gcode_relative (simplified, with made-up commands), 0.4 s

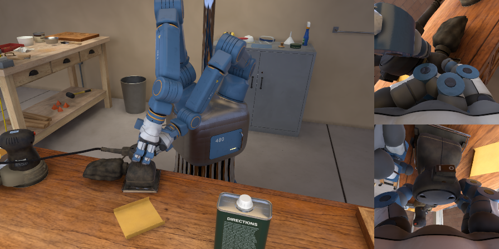R 348 -483 128, -12 -39 -91, 94 -33 1, 69, tips 0 -48 116, 15 44 117, -16 43 117. L 302 -456 81, 18 -92 -35, -88 0 -47, 0, tips 0 20 119, 15 11 51, -15 12 50. Camera 1096 -740 613, -78 44 -45, 49 87 1

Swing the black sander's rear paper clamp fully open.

T1 G91 G1 X0.0 Y0.0 Z0.0 A0.0 B0.0 C0.0 S54.2
T2 G91 G1 X-6.5 Y6.3 Z-0.1 A0.0 B0.0 C0.0 S2.9
